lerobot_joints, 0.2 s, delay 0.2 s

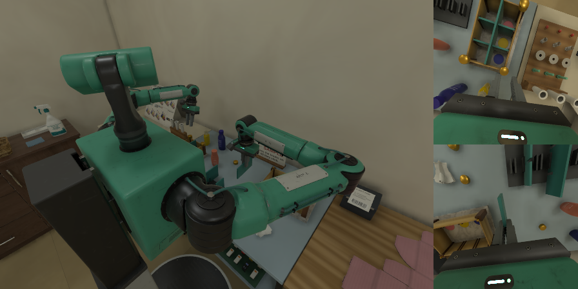R joints 85 25 -87 111 -95 91 -97, 491 -28 166, 1 1 -100, -6 100 1, 5. L joints 92 63 -94 85 99 -103 29, 560 469 183, -31 -3 -95, -9 100 0, 24. Torso joints 658. Base. Camera -91 -458 772, 57 60 -56, 70 -71 -6
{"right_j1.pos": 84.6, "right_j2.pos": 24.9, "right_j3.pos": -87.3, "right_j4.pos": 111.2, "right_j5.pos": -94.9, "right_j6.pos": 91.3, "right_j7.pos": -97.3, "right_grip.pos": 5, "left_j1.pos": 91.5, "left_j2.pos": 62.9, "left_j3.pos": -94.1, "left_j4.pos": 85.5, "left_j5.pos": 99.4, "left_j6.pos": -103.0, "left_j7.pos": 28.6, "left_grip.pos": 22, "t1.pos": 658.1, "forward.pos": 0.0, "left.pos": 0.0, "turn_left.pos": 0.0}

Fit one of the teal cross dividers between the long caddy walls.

{"right_j1.pos": 84.5, "right_j2.pos": 35.7, "right_j3.pos": -86.6, "right_j4.pos": 108.9, "right_j5.pos": -94.4, "right_j6.pos": 90.7, "right_j7.pos": -111.5, "right_grip.pos": 0, "left_j1.pos": 91.5, "left_j2.pos": 63.0, "left_j3.pos": -94.1, "left_j4.pos": 85.4, "left_j5.pos": 99.4, "left_j6.pos": -102.9, "left_j7.pos": 28.5, "left_grip.pos": 22, "t1.pos": 658.1, "forward.pos": 0.0, "left.pos": 0.0, "turn_left.pos": 0.0}
